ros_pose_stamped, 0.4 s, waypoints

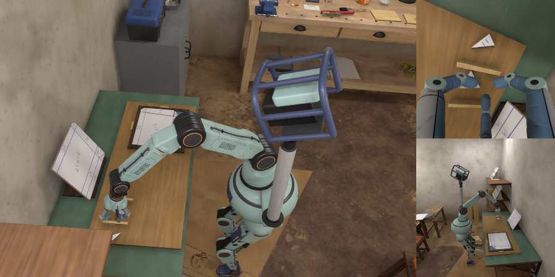R 595 201 86, 22 7 -97, 96 -21 20, 30, tips 0 -24 133, 20 11 132, -20 12 132. Base. Camera 239 896 1443, -2 -65 -76, -100 -4 6
pose: {position: {x: 0.5947, y: 0.2015, z: 0.0862}, orientation: {x: 0.771, y: 0.626, z: 0.108, w: 0.044}}
gripper: {position: 0.0303}
thumb: {thumb_x: 0.0000, thumb_y: -0.0237, thumb_z: 0.1328}
index: {index_x: 0.0197, index_y: 0.0114, index_z: 0.1323}
middle: {middle_x: -0.0198, middle_y: 0.0118, middle_z: 0.1321}
base: {forward: 0.0000, left: 0.0000, turn_left: 0.000}

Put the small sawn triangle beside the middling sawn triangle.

pose: {position: {x: 0.5939, y: 0.2787, z: 0.0654}, orientation: {x: 0.808, y: 0.589, z: 0.001, w: 0.001}}
gripper: {position: 0.0304}
index: {index_x: 0.0198, index_y: 0.0114, index_z: 0.1322}
middle: {middle_x: -0.0199, middle_y: 0.0119, middle_z: 0.1320}
base: {forward: 0.0000, left: -0.0001, turn_left: 0.000}
